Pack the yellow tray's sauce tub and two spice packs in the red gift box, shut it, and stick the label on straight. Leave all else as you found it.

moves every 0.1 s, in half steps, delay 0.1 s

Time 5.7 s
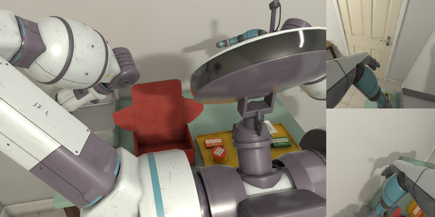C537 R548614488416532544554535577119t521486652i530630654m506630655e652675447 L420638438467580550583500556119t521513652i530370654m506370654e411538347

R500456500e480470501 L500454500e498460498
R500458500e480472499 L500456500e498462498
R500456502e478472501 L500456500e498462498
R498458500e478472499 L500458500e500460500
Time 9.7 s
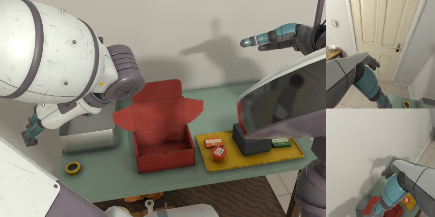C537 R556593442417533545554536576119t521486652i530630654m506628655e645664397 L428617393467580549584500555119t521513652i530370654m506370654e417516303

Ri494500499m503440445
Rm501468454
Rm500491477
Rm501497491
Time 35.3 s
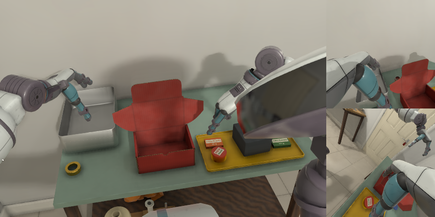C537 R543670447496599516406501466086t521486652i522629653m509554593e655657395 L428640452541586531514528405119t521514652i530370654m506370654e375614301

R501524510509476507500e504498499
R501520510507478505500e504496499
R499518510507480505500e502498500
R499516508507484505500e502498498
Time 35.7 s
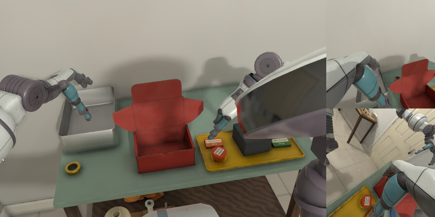C537 R543675450488597522414500450086t521486652i522629653m509554593e656656395 L428639452541586531514528405119t521514652i530370654m506370654e375614301

R499516506507486505500e502500498
R499512506505488505500e504498499
R499510504503490504500e502498500
R499504504504494503500
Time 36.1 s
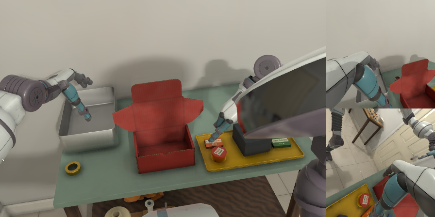C537 R543678452482595525420500441086t521486652i522629653m509554593e657656395 L428640452541586531514528405119t521514652i530370654m506370654e375614301

R500504502
R500502500500498500500
hold
hold
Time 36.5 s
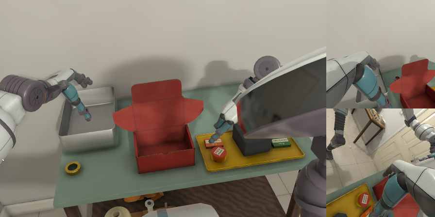C537 R542679452480595525421500438086t521486652i522629653m509554593e657656395 L428640452541586531514528405119t521514652i530370654m506370654e375614301

hold
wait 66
R499516504t500502501i499491502
R497532506t500505501i500487502
R495544507t500508501i500486501
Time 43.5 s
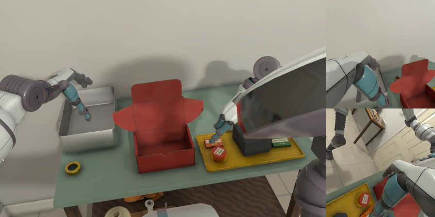C537 R542681453480595525422500438082t521487652i521625654m509554593e657656395 L428639452541586531514528405119t521514652i530370654m506370654e375614301

R495544507t500511501i500488500 L500500500
R495546507502500500500t500512501i500490500
R495548505
R495546507t500505498i500494500
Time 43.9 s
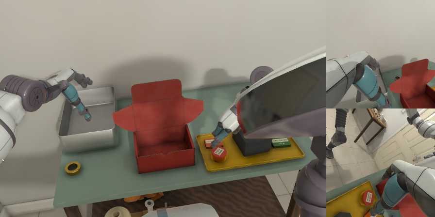C537 R541690454480595525422500438061t522501654i522609654m509554593e655660393 L428640452541586531514528405119t521514652i530370654m506370654e375614301

R497546508t500506499
R495546507t500508500e497512496
R495546507t500502500i500497500
R493542509t500507500i501491500m500500497
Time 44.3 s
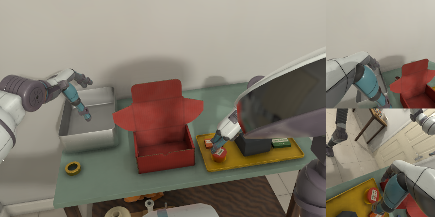C537 R540700456480595526422500438051t522508653i522604654m509554593e654663392 L428640452541586531514528405119t521514652i530370654m506370654e375614301

R493542509t500502500i500501500m499500500
R493542509500502500500t500503500i500503500m500500501
R493540509i499505500
R493536509
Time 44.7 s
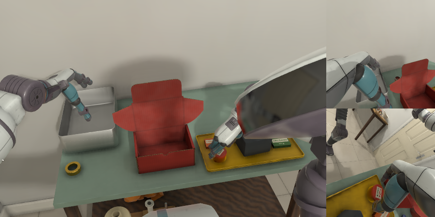C537 R539708458480595525421500438048t522511653i522603654m508554593e651667392 L428639452541586531514528405119t521514652i530370654m506370654e375614301

R493530507
R495520505
hold
hold
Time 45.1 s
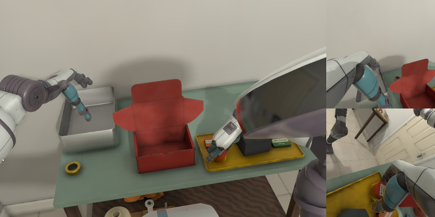C537 R538714459480595526421500439048t522511653i521604654m509554593e649669391 L428640452541586531514528405119t521514652i530370654m506370654e375614301

Rt499502500i500498500
Rt499506500i500494500
Rt499509500i500491500
Rt500511500i500489500
Rt500511500i501489500
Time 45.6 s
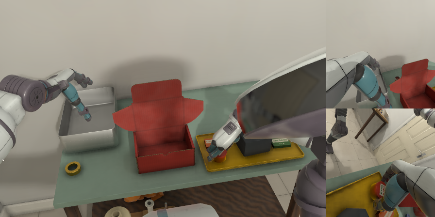C537 R538714459480595526421500439038t521518653i521597654m509554593e649669391 L428639452541586531514528405119t521514652i530370654m506370654e375614301

Rt501509500i501495500
Rt501501500m500500499
Rt501507499i501490499m500500496
Rt501514497i502483497
Rt501516497i502483497m500500496
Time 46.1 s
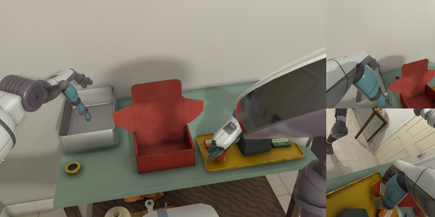C537 R538714459480595526421500439033t521521654i522593655m509555592e649669391 L428639452541586531514528405119t521514652i530370654m506370654e375614301

Rt501519497i503481497m500500496
Rm500500496
Rm500500496
Rm500500496
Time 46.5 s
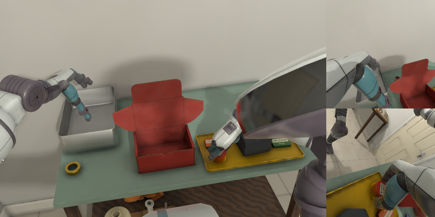C537 R538714459480595526421500439031t521522653i522592655m509555587e649669391 L428639452541586531514528405119t521514652i530370654m506370654e375614301

hold
Rm500500496
hold
hold
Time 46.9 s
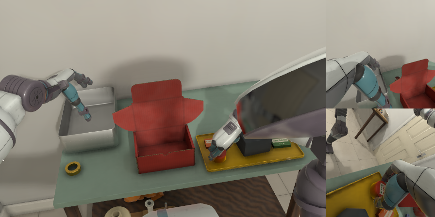C537 R538714459480595526421500439031t521522653i522592655m509555582e649669391 L428639452541586531514528405119t521514652i530370654m506370654e375614301

R502482498m500501498
R503460496
R501430494
R499412496e510464515
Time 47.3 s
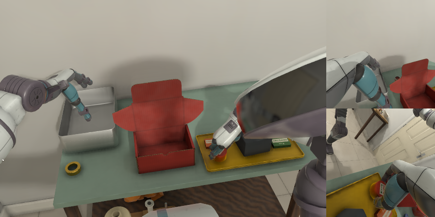C537 R538710459480595526421500439032t521522653i522592655m509556579e650668392 L428640452541586531514528405119t521514652i530370654m506370654e375614301

R489398505500506500500e503458525
R476402515500514500500e490460529
R448426525500522500500 L500502500498500500500
R421450532500526500500
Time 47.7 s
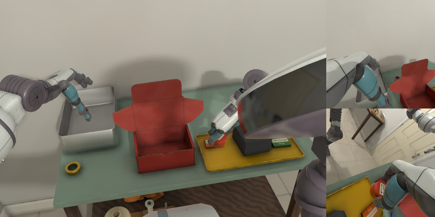C537 R537693459481594527419500441032t521522653i522592655m509556579e650661396 L429639452541586531514528405119t521514652i530370654m506370654e375614301

R399478519500520500500
R389494503500512500500
R386502493500506502500e419504530
R386502491502506502500e418502525
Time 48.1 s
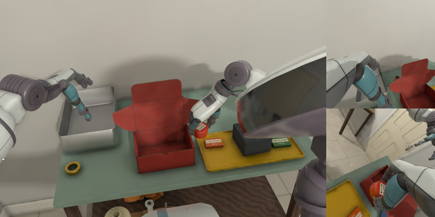C537 R518685463485595529411500454032t521522653i522592655m509556579e636659403 L428640452541586531514527405119t521514652i530370654m506370654e375614301

R386502491502506500500e416500523
R384502491502506500500e411500520
R386514491502506500500e411504514
R394524494502506502500e414508507
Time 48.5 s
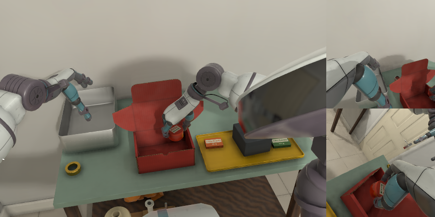C537 R495685462487595529409500458032t521522653i522592655m509556579e618659409 L429640452541586531514527405119t521514652i530370654m506370654e375614301

R421554500e436520495
R453584504502502502500
R481594508502502500500
R493580507
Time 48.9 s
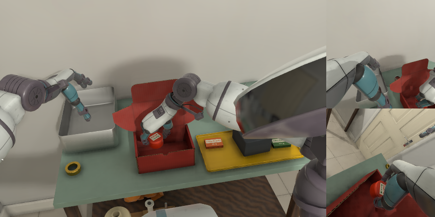C537 R478695462487595530408500461032t521522653i522592655m509556579e604662408 L428640452541586531514527405119t521514652i530370654m506370654e375614301

R499562506
R500552502
R500542500
R500534500
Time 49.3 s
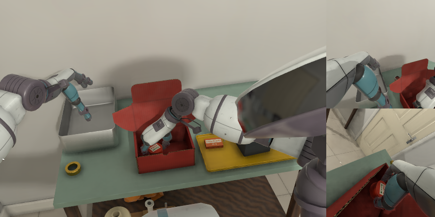C537 R477709463487595530408500461032t521522653i522592655m509556579e602668405 L429639452541586531514527405119t521514652i530370654m506370654e375614301

R500522498t503519497i502482496
hold
hold
hold
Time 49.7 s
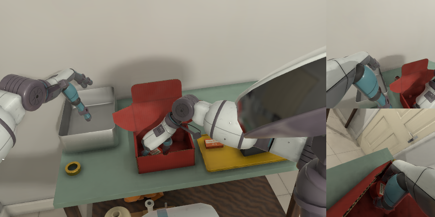C537 R477714463487594530408500461032t522522653i522592655m509556579e602670404 L428640452541586531514527405119t521514652i530370654m506370654e375614301

Rt500510499i501491499
Rt499500500i500500501
Rt500499500i500501500
hold
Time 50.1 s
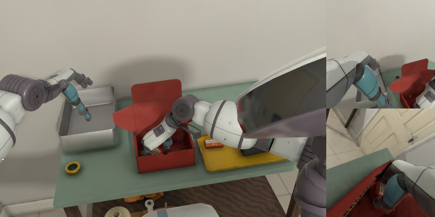C537 R477714463487594530408500461034t522521653i522593655m509556579e602670404 L428640452541586531514527405119t521514652i530370654m506370654e375614301

Rt500499500i500500499
Rt500499500i500501500
Rt500495500i500505500m500500501
Ri500506500m500499506
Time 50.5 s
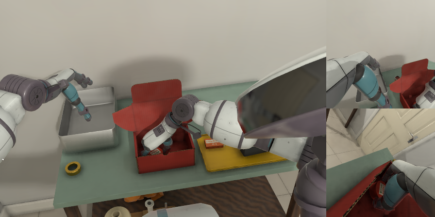C537 R477713463487594530408500461036t522519654i522594655m509556579e602670404 L428639452541586531514527405119t521514652i530370654m506370654e375614301

Rt499498500i499504500m500498509
Rt499501500m500498509
Ri500499500m500500507
Rm500501505
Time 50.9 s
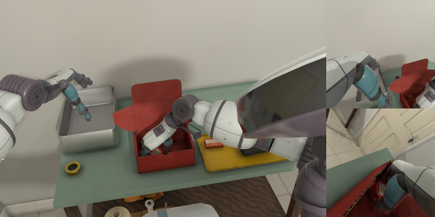C537 R477713463487594530408500461040t522516653i521599655m509553588e602670404 L429639452541586531514527405119t521514652i530370654m506370654e375614301

hold
Rm500500502
R500490498
R501472496
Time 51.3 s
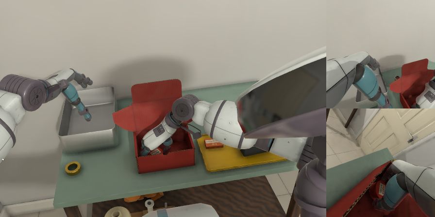C537 R477713463487594530408500461039t521517653i522598655m509554592e602670404 L429639452541586531514527405119t521514652i530370654m506370654e375614301

R503444496
R507418493498502500500e515466520
R523408495496508501500i500501500e532464518
R551412499493516505500e555472509
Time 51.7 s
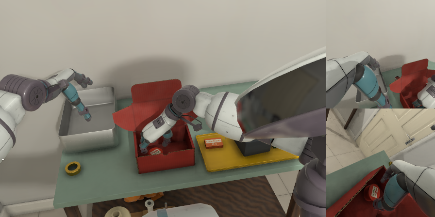C537 R477703462487594530408500461039t521517653i522598655m509554593e604666406 L428640452541586531514527405119t521514652i530370654m506370654e375614301

R578434506489524507500
R597464513485532508500
R607490516485536510500
R609502517485536510500
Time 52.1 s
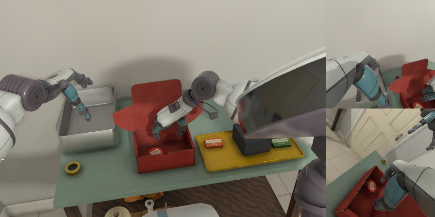C537 R494689463488596525402493480040t521517653i522599655m509554593e618663406 L429639452541586531514527405119t521514652i530370654m506370654e375614301

R607502516485536508500
R605502516483536508500
R605502516485536510500e588506459
R603504516485536510500
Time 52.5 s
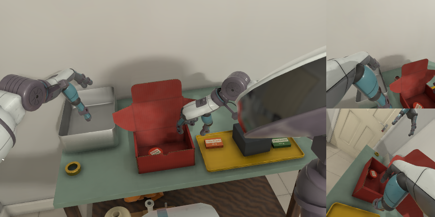C537 R516689466487598518401485507040t521517653i522599655m509554593e637667398 L428639452541586531514527405119t521514652i530370654m506370654e375614301

R601506514485536508500
R597504513485536508500
R595506513485536508500
R593506513485538508500
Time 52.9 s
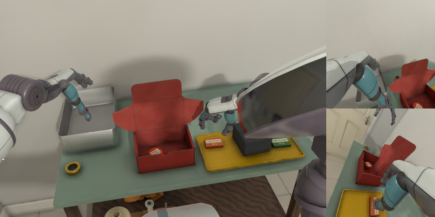C537 R536690468484598511408481534040t521517653i522599655m509554593e654668389 L429639452541586531514527405119t521514652i530370654m506370654e375614301

R593508513485538508500
R591506512485536508500
R589508510487536508500e560490456
R587508510487536508500e558488455
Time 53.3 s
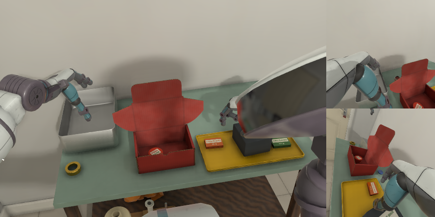C537 R555691470479598505421480558040t521517653i522599655m509554593e667668380 L429639452541586531514527405119t521514652i530370654m506370654e375614301

R589510510485536508500e554488455
R589508512485536510500
R589508510485536508500
R589508510485536508500
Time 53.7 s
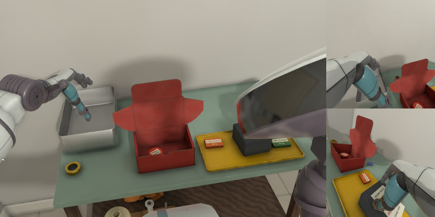C537 R573693472473596501440483579040t521517653i522599655m509554593e678665370 L428639452541586531514527405119t521514652i530370654m506370654e375614301

R589508510487536508500
R589510510487536508500
R589508510485536508500
R589508510485536508500
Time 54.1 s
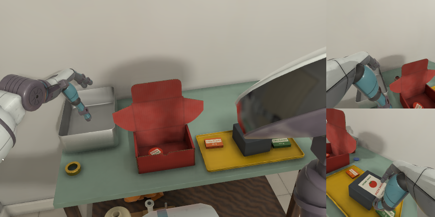C537 R591694474467594498463489592040t521517653i522599655m509554593e687662362 L429639452541586531514527405119t521514652i530370654m506370654e375614301

R586508507485536508500
R582508507487534508500e530474470
R568510507489528505500
R548510506494518503500
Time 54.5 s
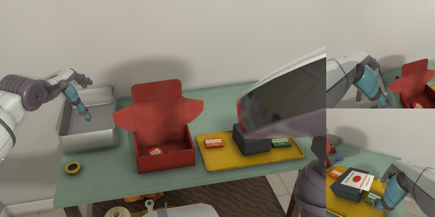C537 R608695476460592498488497599040t521517653i522599655m509554593e693658355 L429639452541586531514527405119t521514652i530370654m506370654e375614301

R524510501496510501500
hold
R502500500
hold
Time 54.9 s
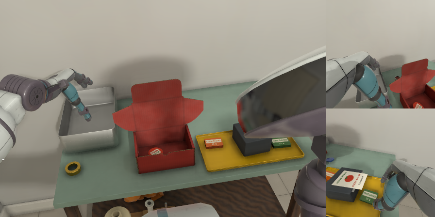C537 R613697476459591498494500600040t521517653i522599655m509554593e695656352 L428640452541586531514527405119t521514652i530370654m506370654e375614301

hold
R492512499
R486524500
R482534500
R482532500
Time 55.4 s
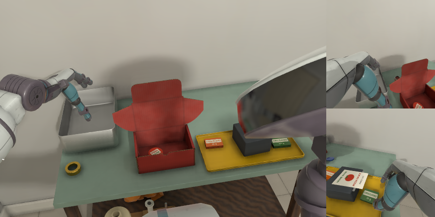C537 R612699476459591498494500600040t521517653i522599655m509554593e694658352 L429639452541586531514527405119t521514652i530370654m506370654e375614301

R482534498
R482532498
R482534498
R482534500
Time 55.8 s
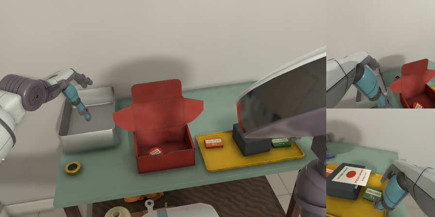C537 R609705476459591498494500600040t521517653i522599655m509554593e692662353 L428639452541586531514527405119t521514652i530370654m506370654e375614301

R484536500
R484536498
R484534498
R488530498
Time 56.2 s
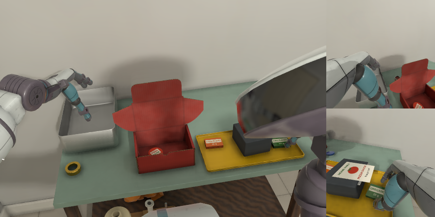C537 R604713476459591498494500600040t521517653i522599655m509554593e689666353 L428639452541586531514527405119t521514652i530370654m506370654e375614301

R492518499
hold
Rt500503500i500496500
Rt500506500i500493500
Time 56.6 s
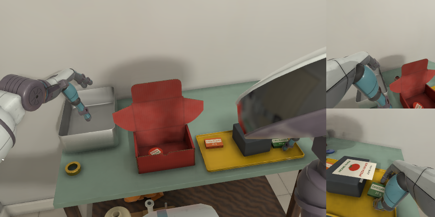C537 R603716476459591498494500600040t522517653i522600655m509554593e688668353 L429639451541586531514527405119t521514652i530370654m506370654e375614301

Rt500510500i501489500
Rt500512500i501488500
Rt499511500i501488500
Rt499511500i500495500
